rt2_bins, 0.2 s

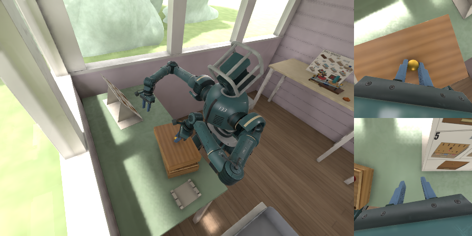R 413 -372 154, 20 6 -98, 29 -96 0, 40. L 371 1 193, 30 -27 -92, -67 -75 0, 27. Base. Camera 723 483 949, -41 -58 -70, -86 51 8

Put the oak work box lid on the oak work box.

0 128 128 128 128 128 128 161 119 128 128 128 128 127 254 128 128 128
